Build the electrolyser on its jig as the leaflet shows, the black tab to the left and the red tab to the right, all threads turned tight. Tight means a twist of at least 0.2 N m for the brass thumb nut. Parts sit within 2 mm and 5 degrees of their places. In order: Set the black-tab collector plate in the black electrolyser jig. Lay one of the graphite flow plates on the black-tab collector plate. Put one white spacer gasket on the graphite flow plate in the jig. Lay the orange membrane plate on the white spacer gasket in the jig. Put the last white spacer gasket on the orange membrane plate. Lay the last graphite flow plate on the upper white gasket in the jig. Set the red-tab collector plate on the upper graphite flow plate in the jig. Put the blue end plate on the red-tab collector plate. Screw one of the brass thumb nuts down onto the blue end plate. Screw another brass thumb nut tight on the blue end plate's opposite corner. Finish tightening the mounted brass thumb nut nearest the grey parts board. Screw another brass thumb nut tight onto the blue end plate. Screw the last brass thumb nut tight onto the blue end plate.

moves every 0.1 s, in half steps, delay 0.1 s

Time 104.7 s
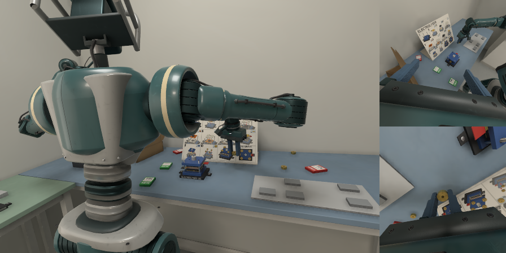C512 R544585469507599514427496568025e569528392 L417503479580556521517512402110e328532457

R405470522488490505500
R403472522487490505500
R404476520486490506500
R416490517488490505500
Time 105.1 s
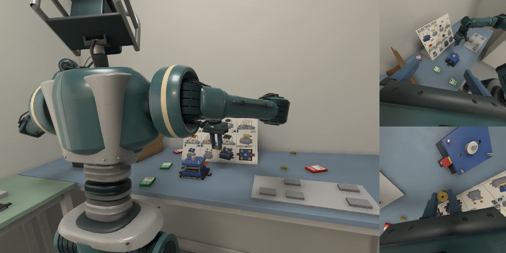C512 R524579474503600507422498563025e564528407 L417503479580556521517512402110e328532457

R436506513491492505500
R463520507
R486528502
R499520502
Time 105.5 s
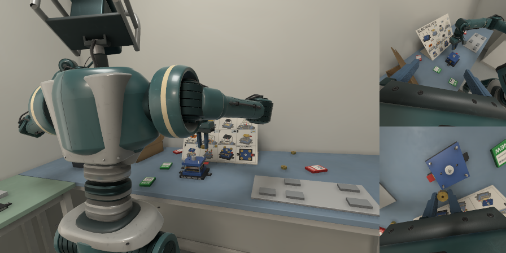C512 R510579476500600500419500558025e557529418 L417503479580556521517512402110e328532457

hold
hold
R501500498
R501502498
R499510497
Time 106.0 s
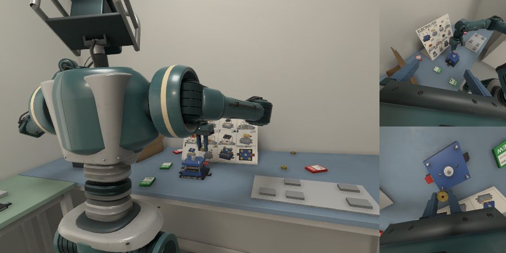C512 R510582476500600500419500558025e557530417 L417503479580556521517512402110e328532457

R498516499
R498520499
R500518500
R500516500
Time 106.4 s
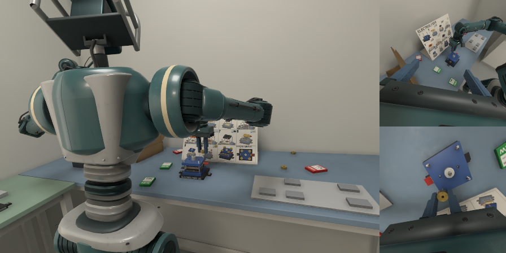C512 R509584476500600500419500559025e556532417 L417503479580556521517512402110e328532457

R500512500
R498510499
R500510500
hold
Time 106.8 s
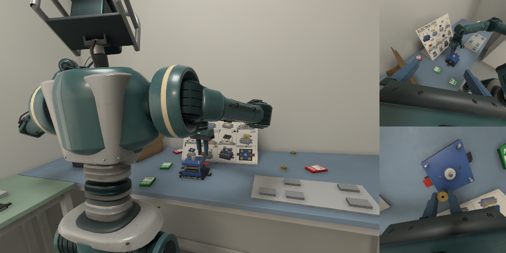C512 R509587476500600500419500558025e556533417 L417503479580556521517512402110e328532457

hold
hold
R500504500
R500508500500508500500
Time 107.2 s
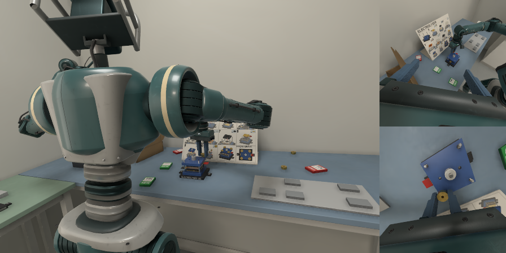C512 R509588476500600500419500558025e556533417 L417503479580556521517512402110e328532457

R500506500500542500500
R500504500500582500500
R500504500498604499500
R500504500499610502500
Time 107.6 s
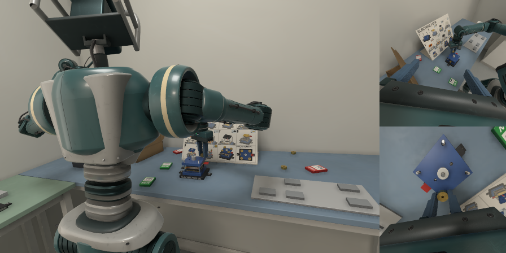C512 R509589476500600500446500584025e556534417 L417503479580556521517512402110e328532457

R500504500499610502500
R500504500500610500500
R500504500500608500500
R500504500500608500500
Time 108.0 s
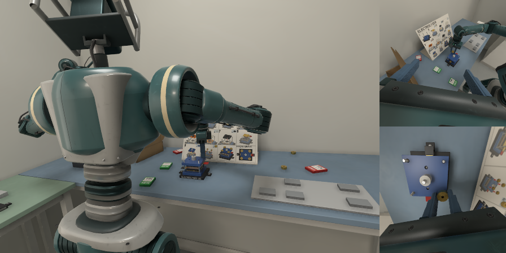C512 R509589476500600500521500598025e555537416 L417503479580556521517512402110e328532457

R500504500499610502500
R500504500499610502500
R499504502500610500500
R499504502498610499500
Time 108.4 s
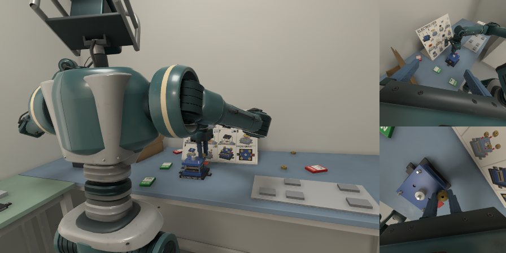C512 R509589476500600500583500556025e554540416 L417503479580556521517512402110e328532457

R499504502499610502500
R499504502499610502500
R499502502500608500500
R499502502500608500500
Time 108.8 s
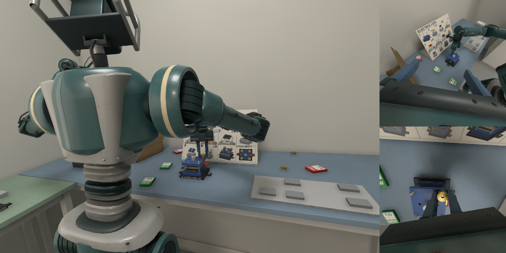C512 R509589476500600500598500482025e553544415 L417503479580556521517512402110e328532457

R499502502500610500500
R499502502500610500500
R499502502499610502500e498504499
R499502502499610502500
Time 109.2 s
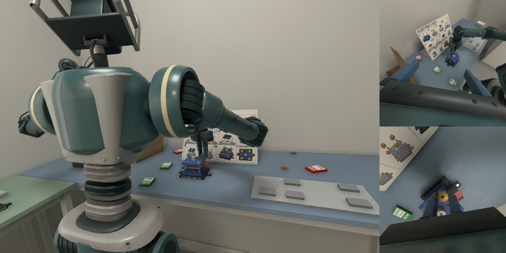C512 R509589476500600500558500419025e551548415 L417503479580556521517512402110e328532457

R499502502500610500500e501500498
R499502502500608500500e501500498
R499502502500608500500
R499502502500602500500
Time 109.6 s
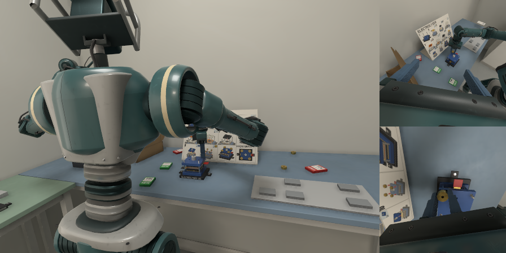C512 R509589476500600500484500401025e551547415 L417503479580556521517512402110e328532457

R499502502500566500500
hold
hold
hold
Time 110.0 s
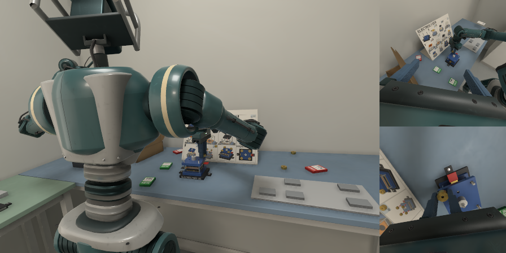C512 R509589476501600500448500415025e549550415 L417503479580556521517512402110e328532457

R500502500502500501510
R500502500502500501508
hold
hold
R500500500500476500500
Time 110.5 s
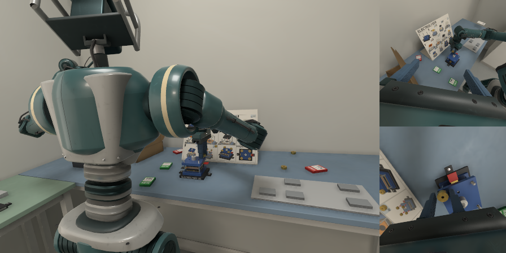C512 R509589476500600501448501415033e550550414 L417503479580556521517512402110e328532457

R500500500500434500500
R500500500500404500500
R500500500500392500500
R500500500500390500500
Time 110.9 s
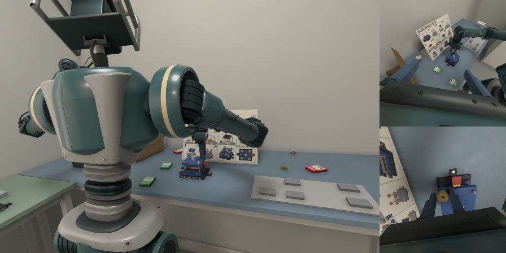C512 R509589476500600500484500401033e551548415 L417503479580556521517512402110e328532457

R500500500501390498500
R500500500501390498500
R500498500500390500500
R500500500500390500500
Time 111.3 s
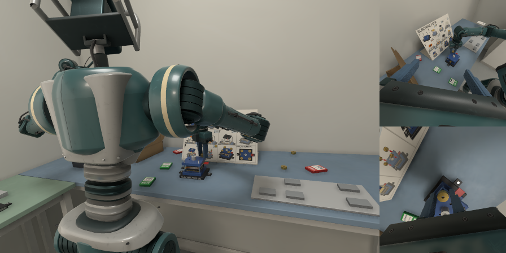C512 R509589476500600500559500419033e553543415 L417503479580556521517512402110e328532457

R502500501500392500500
R501500498500392500500
R500498500502390501500
R500500500500390500500
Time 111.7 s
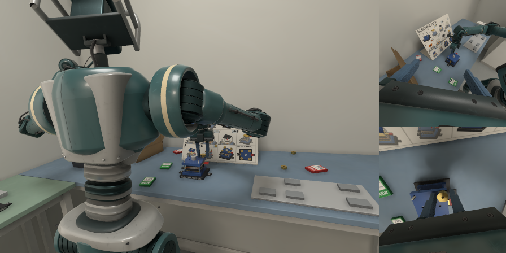C512 R509589476500600500599500484033e554540416 L417503479580556521517512402110e328532457

R500500500501390498500
R500500500500390500500
R500500500500390500500
R502500501502390501500
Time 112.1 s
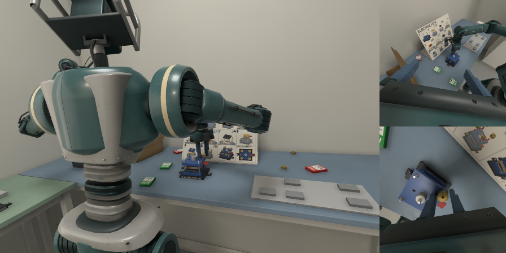C512 R509589476500600500581500559033e555536417 L417503479580556521517512402110e328532457

R500500500502390501500
R500498500500392500500
R500500500500392500500
R500500500500390500500
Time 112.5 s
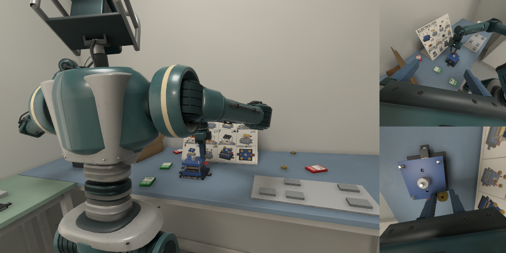C512 R509589476500600500516500599033e556534417 L417503479580556521517512402110e328532457

R501500498501390498500
R500500500501390498500
R500500500500390500500
R500498500500390500500
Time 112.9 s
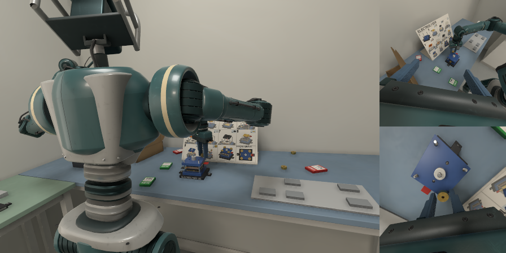C512 R509589476500600500441500581033e556531417 L417503479580556521517512402110e328532457

R500500500500390500500
R500500500500414500500
R500500500500456500500
hold
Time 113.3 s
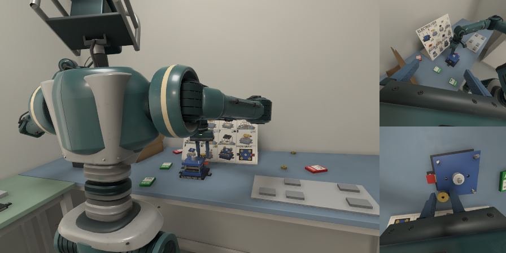C512 R509589476500600500402500521033e557529418 L417503479580556521517512402110e328532457

hold
hold
R500500500500500500483
hold
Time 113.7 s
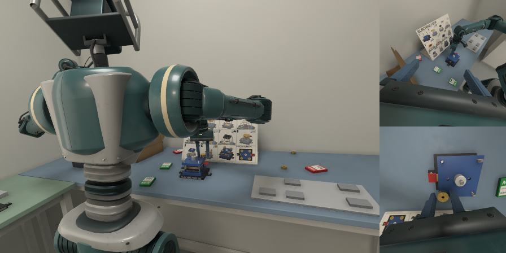C512 R509589476500600500401500516033e557529418 L417503479580556521517512402110e328532457

hold
hold
R502500501500524500500
R502500501500566500500
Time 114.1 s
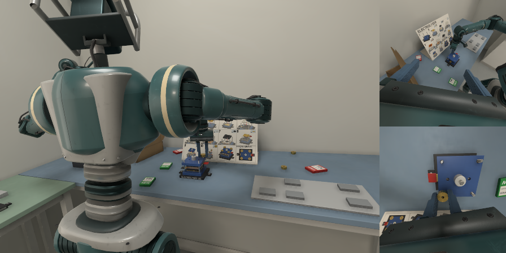C512 R509589476500600500401500515024e557529418 L417503479580556521517512402110e328532457

R502500501500596500500
R502500501500608500500
R502500501500610500500
R500500500500610500500
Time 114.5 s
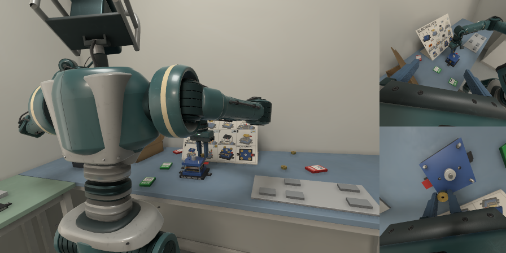C512 R509589476500600500426500567024e556531417 L417503479580556521517512402110e328532457

R500500500499610502500
R500500500499610502500
R500500500500608500500
R500500500500608500500
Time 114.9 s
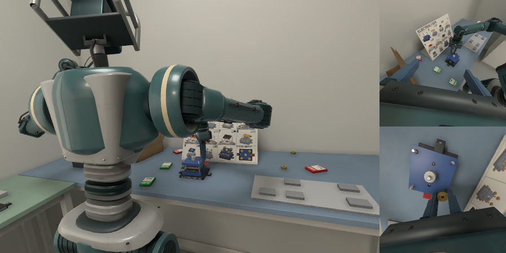C512 R509589476500600500496500600023e556533417 L417503479580556521517512402110e328532457

R500500500500610500500
R500500500499610502500
R500500500499610502500
R499498502499610502500
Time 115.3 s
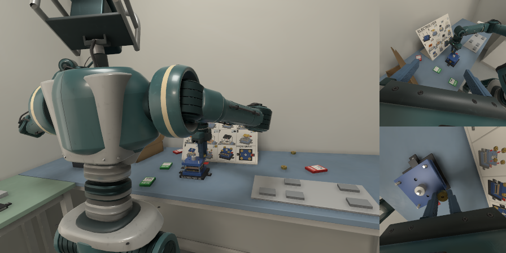C512 R509589476500600500567500574023e555536416 L417503479580556521517512402110e328532457

R499498502499610502500
R499498502499610502500
R499498502500608500500
R499498502500608500500
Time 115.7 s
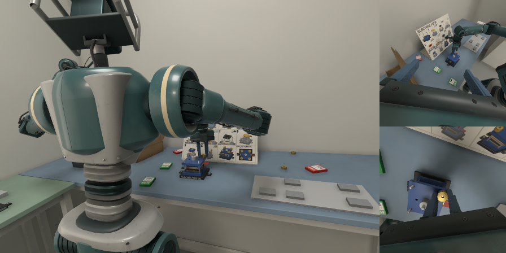C512 R509589476500600500600500505023e554539416 L417503479580556521517512402110e328532457

R499498502499610502500
R499498502499610502500
R501498503500610500500
R501498503500610500500
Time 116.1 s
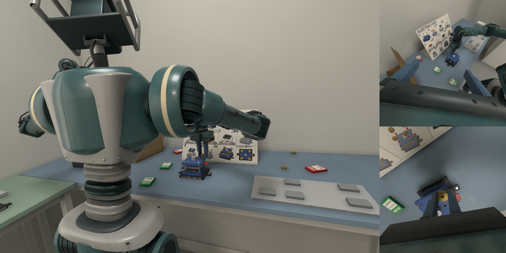C512 R509589476500600500574500433023e553543415 L417503479580556521517512402110e328532457

R501498503500610500500
R501498503500610500500
R499498502500610500500
R499498502500610500500
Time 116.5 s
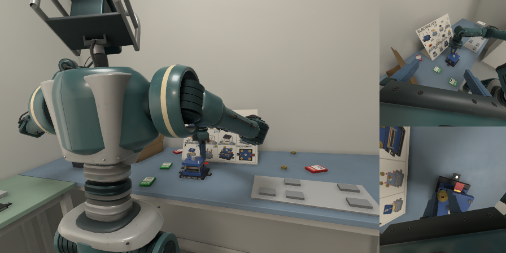C512 R509589476500600500505500400023e551547415 L417503479580556521517512402110e328532457

R500498500499586502500
R500498500500544500500
hold
hold
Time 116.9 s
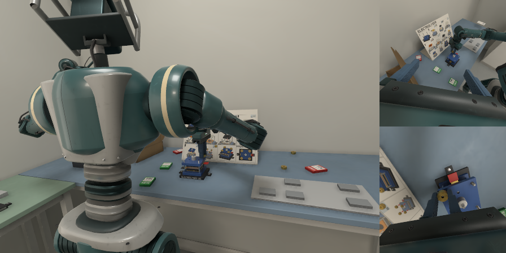C512 R509589476500600500449500414023e549550414 L417503479580556521517512402110e328532457

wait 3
R500496500
hold
hold
R500496500500500500510
hold
hold
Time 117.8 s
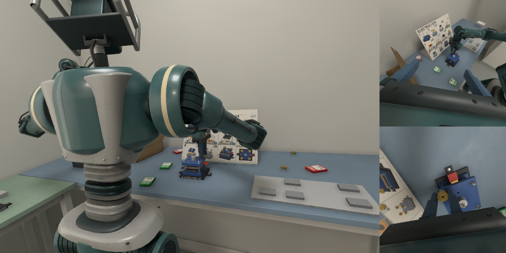C512 R509589476500600500449500414030e549550415 L417503479580556521517512402110e328532457

hold
R500502500500476500500
R501502498500434500500
R503500499500404500500
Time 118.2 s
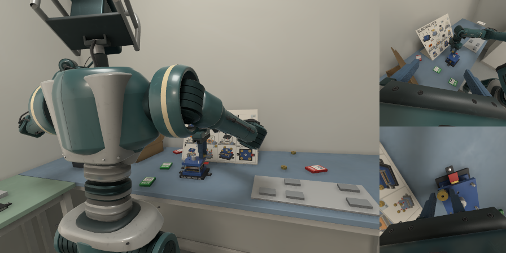C512 R509589476500600500460500409033e550549415 L417503479580556521517512402110e328532457

R500500500500392500500
R500500500500390500500
R500500500502390501500
R502500501502392501500
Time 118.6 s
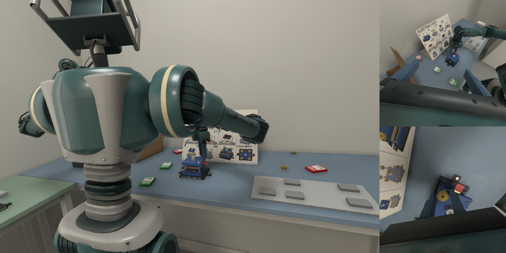C512 R509589476500600500534500406033e552545415 L417503479580556521517512402110e328532457

R500500500500392500500
R500500500501390498500
R500500500501390498500
R501500498500390500500
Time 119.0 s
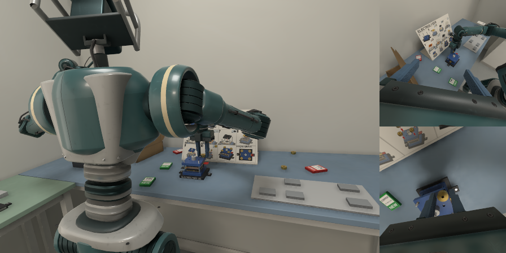C512 R509589476500600500591500458033e554541416 L417503479580556521517512402110e328532457

R500500500500390500500
R500500500500390500500
R500498500500390500500
R500500500502390501500
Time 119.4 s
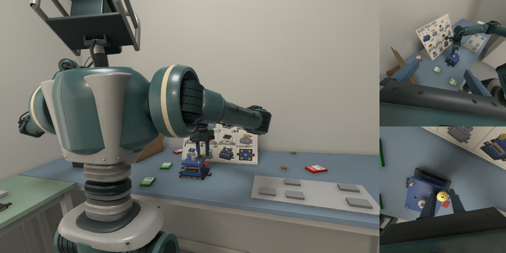C512 R510589476500600500594500534033e555538416 L417503479580556521517512402110e328532457

R500500500502390501500
R500500500500392500500
R500500500500392500500
R500500500500390500500
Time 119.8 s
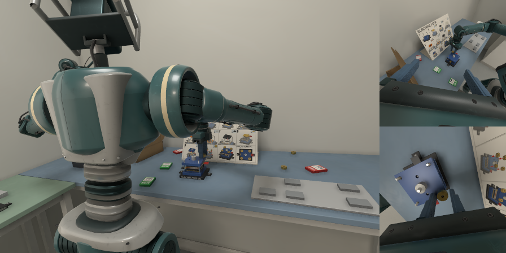C512 R509589476500600500543500590033e556535416 L417503479580556521517512402110e328532457

R500500500500390500500
R500500500500390500500
R500500500501390498500
R501500498501390498500
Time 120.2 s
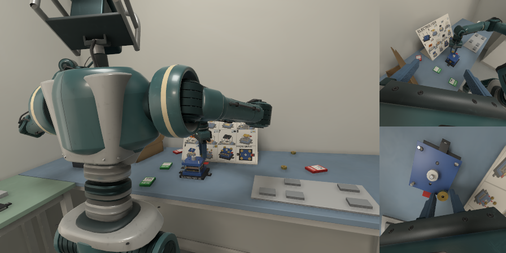C512 R509589476500600500466500594033e556532417 L417503479580556521517512402110e328532457

R500500500500390500500
R500500500500390500500
R500500500500390500500
R500500500500390500500
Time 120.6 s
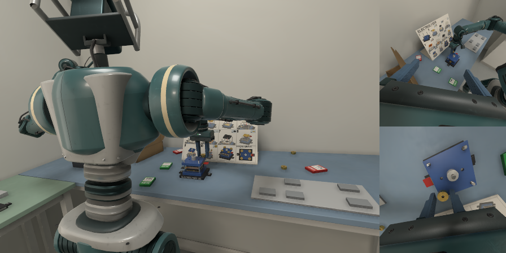C512 R509589476500600500409500542033e557530418 L417503479580556521517512402110e328532457

R502498501500392500500
R500500500500414500500
R500500500500456500500
hold
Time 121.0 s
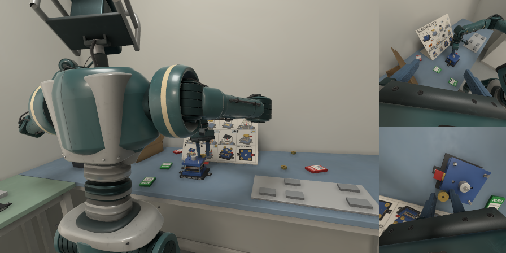C512 R509589476500600500403500477033e557528418 L417503479580556521517512402110e328532457

hold
R500500500500500500500
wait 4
R500502500
hold
hold
